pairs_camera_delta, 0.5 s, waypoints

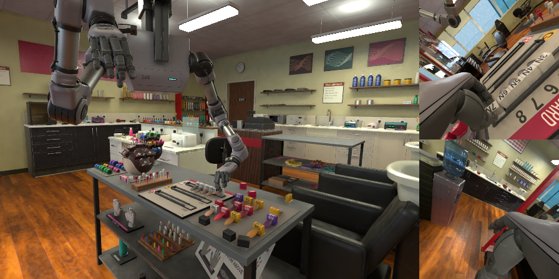R -203 -143 527, 12 98 12, 48 5 -88, 96, tips 15 -12 123, 26 105 124, 5 106 125, -16 106 122, -40 102 103. L 57 243 1120, -11 99 -12, 73 16 66, 11, tips 15 -33 124, 22 -60 125, 5 -59 125, -12 -43 56, -28 -40 51. Base. Camera 431, 1 -99 -13

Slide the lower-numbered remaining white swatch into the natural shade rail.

R: position x=+0 y=+0 z=+0 | L: position x=-9 y=+7 z=-1 rotation rx=+13.9 ry=-0.1 rz=-4.2 grip=-11 thumb thumb_x=+2 thumb_y=-20 thumb_z=-6 index index_x=-1 index_y=+10 index_z=-3 middle middle_x=+0 middle_y=+10 middle_z=-4 ring ring_x=+0 ring_y=+0 ring_z=+0 little little_x=+0 little_y=+0 little_z=+0 | base forward=+0 left=+0 turn_left=+0.0
